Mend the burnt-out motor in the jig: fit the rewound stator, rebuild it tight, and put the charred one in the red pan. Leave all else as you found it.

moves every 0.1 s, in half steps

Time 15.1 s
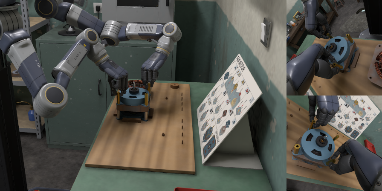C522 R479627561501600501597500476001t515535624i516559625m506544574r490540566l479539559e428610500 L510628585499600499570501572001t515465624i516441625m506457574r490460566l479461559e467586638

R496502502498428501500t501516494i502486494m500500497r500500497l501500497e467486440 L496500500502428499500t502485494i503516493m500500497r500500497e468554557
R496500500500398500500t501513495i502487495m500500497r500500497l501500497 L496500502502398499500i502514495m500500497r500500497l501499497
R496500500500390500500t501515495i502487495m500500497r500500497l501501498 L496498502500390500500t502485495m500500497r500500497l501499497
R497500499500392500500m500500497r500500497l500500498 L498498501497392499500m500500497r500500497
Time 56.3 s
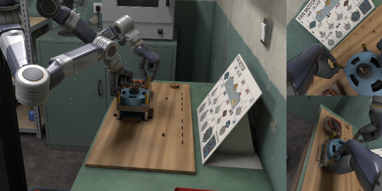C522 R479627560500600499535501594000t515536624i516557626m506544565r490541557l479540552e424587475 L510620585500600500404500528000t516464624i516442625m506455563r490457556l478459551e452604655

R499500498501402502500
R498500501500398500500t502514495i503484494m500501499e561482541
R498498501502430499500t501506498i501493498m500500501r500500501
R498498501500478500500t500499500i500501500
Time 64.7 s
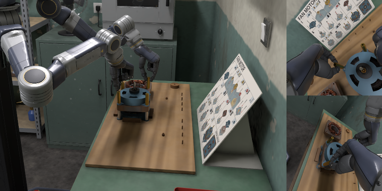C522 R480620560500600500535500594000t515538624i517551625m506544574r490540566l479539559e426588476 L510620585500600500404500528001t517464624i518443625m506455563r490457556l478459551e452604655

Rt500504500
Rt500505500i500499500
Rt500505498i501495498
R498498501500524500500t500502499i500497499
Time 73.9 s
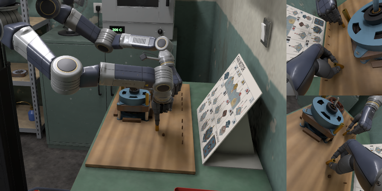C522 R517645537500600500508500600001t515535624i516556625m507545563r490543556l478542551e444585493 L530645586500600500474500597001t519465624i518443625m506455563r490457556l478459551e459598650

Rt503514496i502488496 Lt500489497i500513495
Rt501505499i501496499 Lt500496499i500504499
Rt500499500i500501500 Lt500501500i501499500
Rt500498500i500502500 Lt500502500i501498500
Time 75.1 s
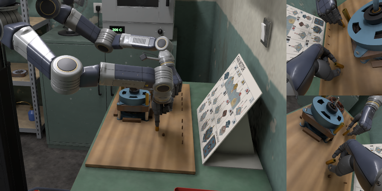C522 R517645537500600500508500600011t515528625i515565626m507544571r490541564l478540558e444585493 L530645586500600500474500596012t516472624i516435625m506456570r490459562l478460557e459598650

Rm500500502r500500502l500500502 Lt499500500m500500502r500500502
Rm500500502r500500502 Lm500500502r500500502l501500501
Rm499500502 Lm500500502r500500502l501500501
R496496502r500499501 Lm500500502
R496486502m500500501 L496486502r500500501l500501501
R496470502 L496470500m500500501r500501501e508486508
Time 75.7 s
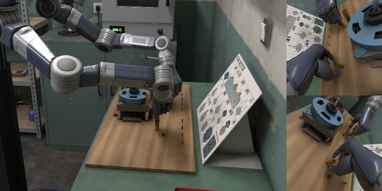C522 R517644537500600500508500600011t515528625i515565626m506543574r490540566l478539559e444585493 L530644586500600500474500597012t515472625i515435625m506456573r490459565l479461559e459597650

R495446504 L489448500
R492426508 L481428502
R492410512500502500500 L473416503
R490408517500508500500e501462482 L464412502500502500500
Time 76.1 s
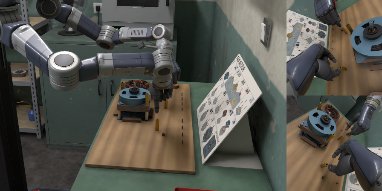C522 R516629538500600500509500600011t515528625i515565626m507543574r490540566l478539559e444580489 L526630586501600500474500596011t515472625i515435625m506456574r490460566l478461560e460594654

R484422529500528500500 L446424502500508500500
R481442537500546500500 L429440502499514503500
R478468540500556500500 L414464502499518503500e483510527
R478488540501562502500 L406484504500524500500e477518527
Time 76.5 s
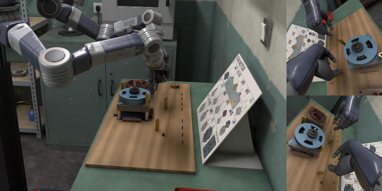C522 R513616545501600499539500592011t515528625i515565626m507543574r490540566l478539559e439576482 L512616586501600500483500598011t515472625i515435625m506456574r490460566l478461560e458595660

R480498539503564501500 L401498504501526502500e473524523
R482500538502564499500 L403500503501526502500
R482500538500558500500 L409500502501524502500
R482500534500552500500e511484504 L418500503501520502500
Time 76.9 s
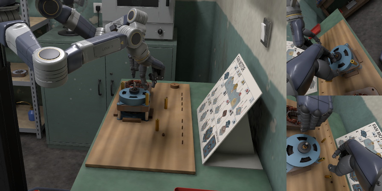C522 R509616554500600500576500565011t515528625i515565626m507543574r490540566l478539559e437574479 L491616587501600500501500600011t515472625i515435625m506456574r490460566l478461560e451600665

R487498525502540499500e512486508 L440502502499516503500
R491498515502526499500 L461502501499510503500
L480500500500506500500
R498500501 L494500501500502500500
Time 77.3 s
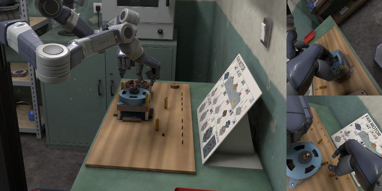C522 R507616558501600500588499548011t515528625i515565626m507543574r490540566l478539559e439572480 L482616587501600500510500599011t515472625i515435625m506456574r490460566l478461560e448603666

hold
hold
R496508502500504500500 L497508499
R496520502498506501500 L497518499500498500500
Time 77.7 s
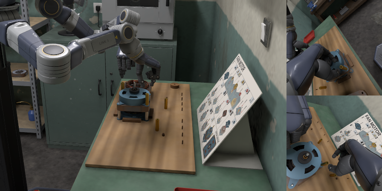C522 R507617558501600500589499547011t515528625i515565626m507543574r490540566l478539559e439573480 L482617587500600500510500600011t515472625i515435625m506456574r490460566l478461560e448603666

R498530501498508501500 L497528499
R499534498500510500500 L497534499500498500500
R497532499 L497532499
R497526499500502500500 L497524499
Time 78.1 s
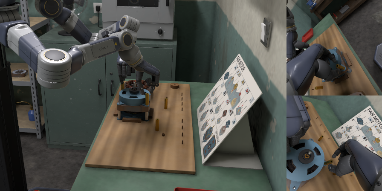C522 R507624558500600500591500542011t515528625i515565626m507543574r490540566l478539559e439577482 L482624587500600500508500600011t515472625i515435625m506456574r490460566l478461560e444607665

R498520501500502500500 L498520501
R498516501t500505500i501494500 L498518501t500495500i500504500
R498510501t500506500i501493500 L498510501500498500500i500505500
R498502501500498500500t500506500i501493500e502494499 Lt500495500i500505500
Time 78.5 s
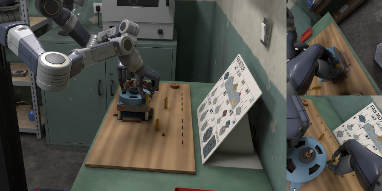C522 R507628558500600500591500541005t515532625i516561626m507543574r490540566l478539559e438579482 L482628587500600500508500600006t515468625i515438626m506456574r490460566l478461560e442609665

Rt500505500i501493500 Lt500495500i501505500
R497498499500500500500t499505500i500496500 Lt500495500i501505500
R497498499500502500500t500506498i501492497r500500499 Lt500500499
Rt501512495i502486494m500500497r500500497l501500498 Lt501494498i501507498
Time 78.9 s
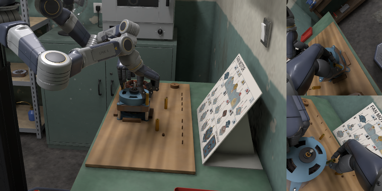C522 R507628558500600500591500541001t515535625i516558627m507543574r490540566l478539559e438578482 L482628587500600500508500600002t515466625i516441626m506456574r490460566l478461560e442609665

Rt502517493i504481492 Lt501487496i502513495m500500497r500500497l501499498
Rm500500497r500500497l501500497 Lt502482494i503517493
Ri502482493m500500497r500500497 Lm500500497r500500497l501499497
Rm500500497r500500497l500500498 Lt502482493i503517493m500500497r500500497
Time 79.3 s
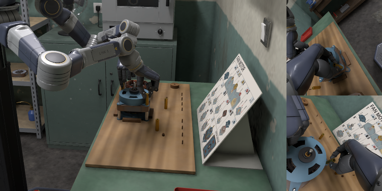C522 R508628557500600500591500541000t515536624i519557626m507543570r490540562l479539556e438578482 L482628587500600500508500600000t515464624i517443626m506456571r490460563l479460557e442609665

R495496504m500500497r500500497l500500498 Lt502482494i502517493m500500497l501500498
Lm500500497r500500497l500500498
Rt504516495m500500497r500501497l500501498
Lm500500497r500499497l500500498
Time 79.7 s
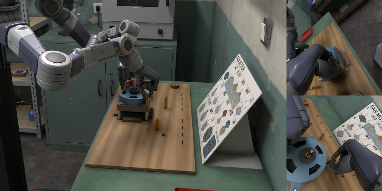C522 R507628558500600500591500541000t514536624i516557626m507544567r490540559l479540554e438578482 L482628587500600500508500600000t515464624i516443625m506456567r490460559l479460555e442609665

Rm500500497l500501498
Rt504516494r499501499l500501498 Lm500500497r500499498l500499498
R496496502500482500500e500490496 L498498501500484500500
R496496502500452500500t505516494m500501498r500501499l500501499e497480488 L498498501502454499500e475518507
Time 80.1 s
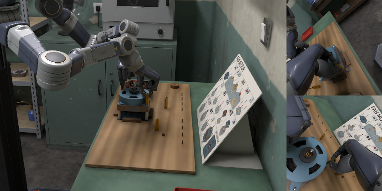C522 R507628558499600500589501546000t514536624i516557626m507544564r490541557l478541551e438577481 L482628587499600500503500600000t515464624i516443625m507456564r490459557l478459552e441610665

R496496500500434500500 L496498500502434499500m500499499r500499499l500499499
R496496500500426500500 L496498500499426498500
R496496502500424500500t502515495r499501499 L498498501499424498500
R496498502500418500500 L498498501500422500500
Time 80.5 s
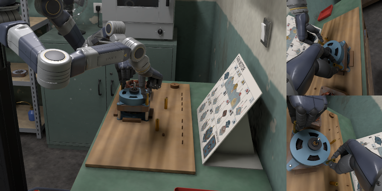C522 R508628558500600499553501585000t517536624i516557626m507545563r490542556l478542551e439577482 L482628587500600500451500587000t515464624i516443625m507455563r490458556l478458551e432616664

R496498502501412502500 L497500499500414500500
R496498502501408502500e547494558 L497500499500410500500e497516462
R496498500502406499500 L498498501502410499500
R496496500502406499500 L498498501502408499500
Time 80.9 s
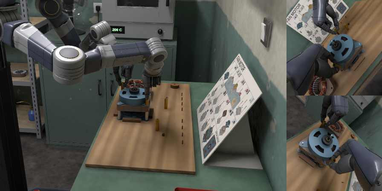C522 R507628558500600500487500599000t517536624i516557626m507545562r489542556l478542551e448577494 L482628587499600500407500538000t514464624i516443625m507455563r490458556l478458551e430621656

R496498500500408500500t501515494i503483493r500501500e558464599 L497500499502408499500t504483494i503516494r500499500
R496496502500434500500t500507498i501492497 L497498499502434499500t502492498i501508498
R498496501500472500500t500501500i500501500r500499500 L497498499502472499500t500501500i499500500r500501500
R498496501497496499500t500499500i500502500r500499500 Lt500502500i499499500r500501500
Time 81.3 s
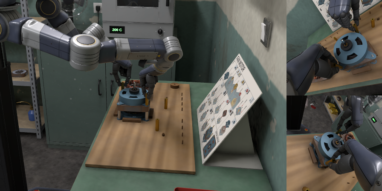C522 R507628558499600501443499582002t517534625i516557626m507545562r490543556l478542551e456572509 L482627587500600500400500491002t514465625i516442626m507455563r490458556l478458551e435620647

Rt500498500i500503500 L497500499500504500500t501502500i500497500
R497498499499530498500t500497500i500504500e489502465 L498500501500532500500t501503500i500497500
R497500499500572500500t499496500i499506500m500499503r500499502l500499502 L499500503501572502500t501504500i500495499m500501503r500501502l500501502e474504551
R497500497500598500500i499504500m500499504r500499504l501498503 L496498502500596500500r500501504l501502503
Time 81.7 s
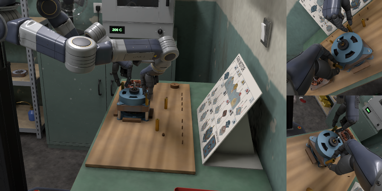C522 R508627558500600499466501594008t517531625i516562626m507544563r490542557l478542551e452573500 L482628587499600500402499518007t514469625i516438626m507455564r490459557l478459552e432620652

R497500497500606500500t499499500m500499508l501498505 L496498500500604500500i499498500m500501507l501503504
R497498499502600499500m500500505r500499506e446506425 L497498499500600500500m500500505r500501506l501501504e502480554
R498498501502590499500t499501500 L501498502497590499500m500499504l500500504
R498498501501584497500m499500502r500500504l500500502 L501498502498584501500m500500502r500500504
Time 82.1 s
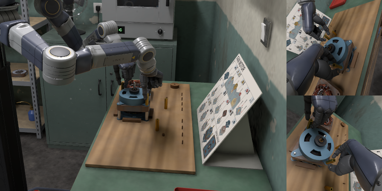C522 R507627557499600499539501592010t516529625i515565626m507543570r490540563l479540556e441574483 L482628587500600501439499579010t515470625i515436626m507456570r490460563l479461557e431617663

R496500502501580497500m499499503r500500502e475512478 L501498502498580501500m499500502
R496498500500578500500m500500502r500500502l500500502e480548498 L498498501498578501500m499500502r500500502l501500501
R496498502500580500500t500505500i501494500m500501503l501500502e487572521 L498498501498580501500t500495500i500505500m500501503
R498498501500588500500t500506500i501493500e497576538 L498498501500588500500t500494500i501506500l500500501
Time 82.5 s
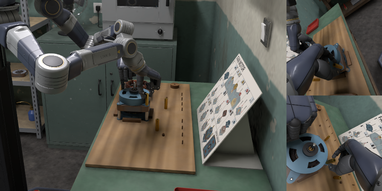C522 R507627558500600500584501554007t515531625i515563626m506543573r490540566l478539559e437582482 L482628587500600500496499600008t515469625i515437626m506456573r490460566l479461559e441609667

R498498501500592500500t500503499i500497499 L498498501500590500500t500494500i501506500m500500501
R497500499499566498500t500507498i501493498m500500499r500500499l500500499 L498498501498562501500t501495498i501506498r500500499
R497500499497528499500t500502500i500497500m500499500r501500500l500499500 L497498499498526501500t501490497i502511496m500500497r500500497l500500498
R497500499498506501500t500504499i500496499 Lt501487495i502514494l501500497
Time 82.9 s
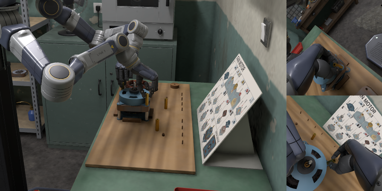C522 R507627558500600500599500510001t515535624i516559626m506543574r490540566l479539559e439589489 L482628587500600500541500591001t515465624i516442625m506456573r490460565l478461559e450603664

R497500499498496501500t501510497i502489496m500500498r500501498l500500499 L498498501500494500500t501485495i502515494m500500497r500500497
R497500499501464502500t501513495i502486494m500500497r499500497l501500497 L498500501500462500500m500500497r500500497l501499497
R497500499501426502500t501514495m500500497r499500497 L498498501502426499500t502484494i503515494m500500497r500500497
R496500500500412500500t501515494i503485494m500500497r500500497l501501497 L498498501502412499500m500500497r500500497l500500498
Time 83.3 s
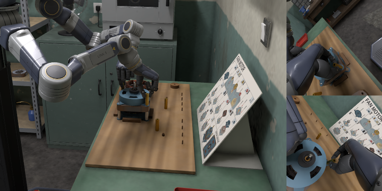C522 R507627558499600500593501537000t516536624i516558625m506543572r490540563l479539557e436588485 L482628587500600500514500599000t515464624i516443625m506456569r491460561l479460555e444607666

R497500499500412500500m500500497r500500497l501500497 L498498501499414498500m500500497r500500497l500500498e447538508
R500498500502414499500i503484494m500500497r500500497l500500498 L497498499499416498500
R500498500502414499500m500500497r500500497l500500498 L497498499500414500500i502516494m500500497r499499498l500499498
R498498501502412499500 L497498499500414500500
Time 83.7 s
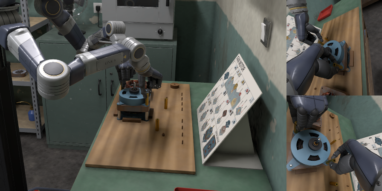C522 R507627558500600499551501586000t515536624i517558625m506544568r490540560l479539554e438585485 L482628587500600500450500587000t514464624i517443625m506456566r490460558l479460553e433615665

R498498501500406500500t502515495m500500497r500501497l500501498e546480546 L497500499500408500500t503484495m500500497l500499498
R498500501501398502500 L497500499500400500500m500499498r500499499
R499500503501392502500m500500497l500501499 L497500499502394499500
R499500503501388502500m500501498r499501499l500501499e572446606 L497500499502390499500e545496433
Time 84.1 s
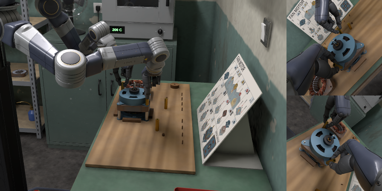C522 R507627558500600499478501598000t516536624i517558625m506544565r490541557l479540552e449580498 L482628587500600500404500529000t514464624i517443625m506455563r490459557l478459551e431620655

R499498503502414499500 L497498499502414499500t504484494r500498499
R497498503502458499500 L497498499502460499500
R496498502m500501499r500502499l500501500
hold
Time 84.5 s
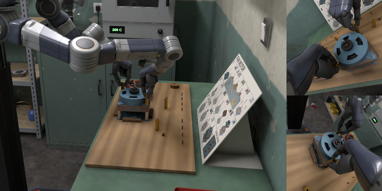C522 R507627558500600500442500582000t517536624i517558625m506545563r490542556l478541551e456574509 L482627587501600500400501490000t514464624i517443625m506455563r490457556l478459551e436619648

L497498499501500502500
hold
L497498499500500500500
Rt500508498i501492498 Lt502492497i500508497
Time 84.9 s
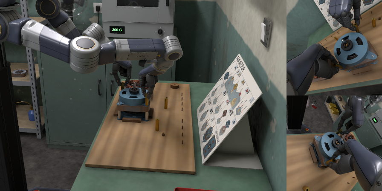C522 R507627558500600500442500582001t517536624i517557625m506545562r490543556l478542551e456574510 L482627587500600500401500490000t515464624i517443625m506455563r490457556l478459551e437619647

R496498502500502500500t500501500i500500501 L497498499500502500500t500499500i500500501
Rt500499500i500502500 L497498499500504500500t500501500i500499500
R496500502500502500500t500498499i500503499 Lt500503500i500498500
R498500501500526500500t500497499i500503499 L498500501500526500500t500503500i500497499
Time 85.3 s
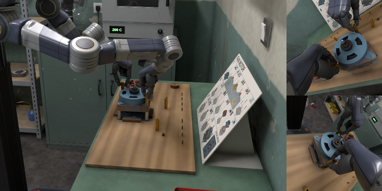C522 R507627558500600500443500582004t517533624i517559625m506545562r490543556l478542551e456574509 L482627587500600500400500492004t514466624i516440626m506455563r490457556l478459551e437619648

R497500499500568500500e465526428 L498500501501568502500t500503500
R497498497500596500500t500499500m500500501 L498500501500596500500t501502500i500497500m500501503r500501502l500501501e467500564
R495498498500606500500t499499501i499501501m500500502r500499502l500500503 L496500500500606500500i499498500m500502504r500501504l500501503
R496498500500606500500i499502501m500498507r500498506l501498505e440522426 L496498502500604500500t501501500m500501507r500503505l501502506
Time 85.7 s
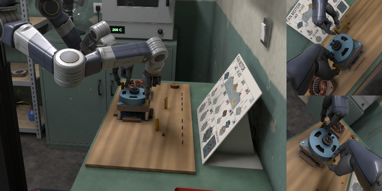C522 R507627558499600499493501600007t517531624i517562625m506545563r490543556l478542551e445581492 L482628587500600501410499544008t515469624i516437625m506456565r490458557l478459551e431619659

R498498501501596497500i499501500m500499505r500499504l501498506 L501496502497596499500m500500504r500501506
R498500501501590497500t499499500m500499507r500499506l500499503e463514466 L501498502498590501500m500500503l500500503
R496500502502588499500m500500505r500499505l500500502e469544494 L499500503498590501500m500500502r500499503l500500503
R496498502500590500500t500501500i500499500m500500505l501499503e475574524 L499498503498590501500m500500505r500500503
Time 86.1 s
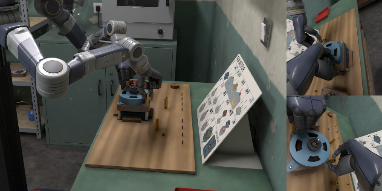C522 R507628558500600500568500574009t515530624i516563625m507543572r490541564l478540557e436586484 L482628587500600501471499596008t515470624i516436625m507457570r490459564l479461558e437612667

R497498499500594500500t500505500i500495500r500499502e489570540 L499498503498592501500t500496500i500504500r500501502
R497498499500598500500 L498498501498596501500
R499498498500580500500t499505500i500495500 L500498500498578501500t500496500i500505500
R499500498498542501500t500503499i501496499 L499498498500540500500t499500500i500501500
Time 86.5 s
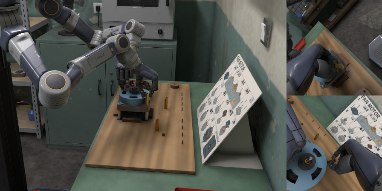C522 R507627558500600501599500515002t515534625i515560626m507544574r490540566l479539560e435597492 L482627587500600500536500593003t515466624i516440626m507457575r490460566l479461559e449602665

Rt501508497i502491497m500500497r500500498l500500498 L497498499500512500500t500494498i501507498m500500498r500500499
R496500500t502515494i503486494r500500497 L496500500500500500500t501488496i502513495m500500497r500500497l500500497
R496500500500476500500i502486494m500500497r500500497l501500497 L498500501500476500500t502485495i503516494m500500497l501500497
R496500502500436500500t501515495i502484494m500500497r500500497 L498500501500436500500m500500497r500500497
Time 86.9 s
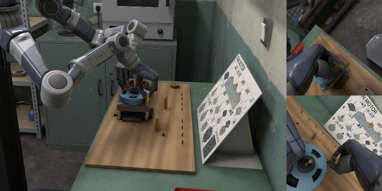C522 R507627558500600500599500517000t516537623i516558625m507544571r490540563l479539557e435597492 L482628587500600500535500594000t515465624i516442625m507457572r490460563l479461557e449603665

R498498501500412500500m500500497r500500497l501501497e489476465 L496498502502412499500t502485495m500500497r500500497l501499498
R497498499500408500500m500500497r500500497 L496498502500408500500m500500497r500500497l500500498
R498500501500408500500m500500497r500500497l500500498e512468488 L497500499500408500500m500500497r500500497l500500498
R498500501502408499500m500500497r500501497l500500498 L497500499500408500500m500500497r500500497l500500498
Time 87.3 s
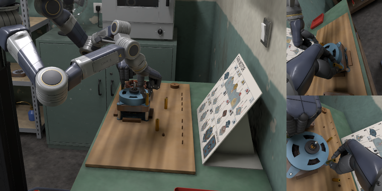C522 R507627558500600499566501575000t515537624i516558625m507544567r490540560l479540554e435591486 L482627587499600500467500594000t514464624i517442625m507457568r491460560l479461554e436612667

R498498501502408499500 L497500499500410500500
R500498500501404502500m500500497r500501498l500501498 L497500499502406499500t504485495m500500497r500499498l500499498
R500500500501396502500e563458560 L497500499502396499500
R499500503502392499500 L497500499502392499500
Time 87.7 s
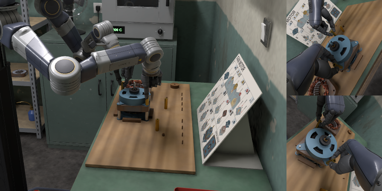C522 R507627558499600499498501600000t515536624i516558625m507544564r490541557l479541552e445584495 L482627587499600500412500548000t514464624i517443625m507456565r491459557l479460552e431619659

R499500503500390500500m500501499r499501499l500501499e571438598 L497500499502392499500m500499498r499499499l500499499e542498432
R497498503500416500500t500508498i501493498r500501500 L497498499502416499500t502492498i501507498m500499499r500499500
R497498503500460500500t499500500i500501500m500500501r500500501l500500501 L497498499501460497500t500501500i500501500m500500501r500500501l500500501
R496498502499492498500t499499500i500502500m500499501r500499501l500499501 L497498499502492499500t500501500i500498500r500501501l500501501
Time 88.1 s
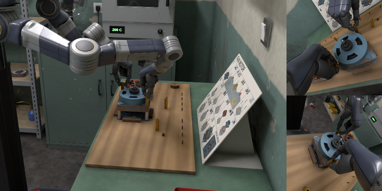C522 R507627558499600501443499582002t516534624i516558625m507545563r490541557l478541551e456575510 L482627587500600499400500491002t514466624i517442625m507456564r491459557l478459551e437619648

Rt499498499i500503500 Lt501502500i500497500
R498500501498526501500t499498499i499504500 L497500499502526499500t501502500
R498502501498568501500i499503500e464528433 L498500501500568500500
R497500497499596498500 L496500502501598502500
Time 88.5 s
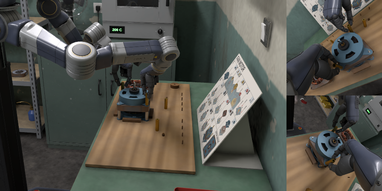C522 R508627558499600499464500593006t515532624i515562625m507544564r490541558l478540552e452578502 L482627587500600500401500515005t515468624i517439625m507456565r490460558l478460552e434619653

R494498496499606498500m500500502r500500501l501500501 L496498500500608500500t500501500i499498500m500500502r500500502l501501502e478488566
R497498497500608500500t500499500i500501500m500499505r500500503l501498503 L497498499499606498500t500501500m500500504l501501504
R498498501502602499500m500500504r500499504 L498500501498600501500t500501500i499498500m500500504r500499504
R497500503502596499500t500499501r500498503l500499504e456544478 L499500503498598501500t500501500m499499504r500500504
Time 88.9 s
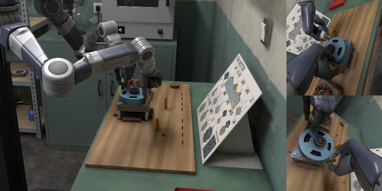C522 R507627557499600499542501591007t515531624i515563625m507543568r490540561l479539555e439586487 L482628587500600501441499581007t515469624i516437625m507456568r490460561l479461556e433615665

R497500503502594499500m499500502r500500502e462572514 L501498502498596501500m499499504l500500502
R498498501499596498500t500502500i500498500m499500506r500501505l500501504e475568533 L501498502498596501500t501497500i500502500m500500505r500500504l500500504
R497498499497598499500t500505500i500496500r500501504 L498498501498598501500t500496500i500504500l500500503
R497498499500596500500 L498498501498596501500i500504500
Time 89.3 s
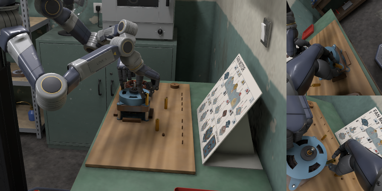C522 R507627558500600500588500548006t515531624i515562625m506543572r490540565l478539559e433599491 L482628587500600501502499600006t515468624i516438625m506456573r490460565l479461559e444605668

R497498499500566500500t500504500i501496500 L497496499498564501500
R497500499498526501500t500502499i500497499 L499496498500524500500t501496499i501505499m500500499r500500499l500500499
R497500499498506501500t500507497i501492497m500500498r500500498l501500498 Lt502489496i502511496m500500497r500500497l500500497
Rt501514495i502487495m500500497r500500497 L496500502500500500500t502484494i503515494l501500497
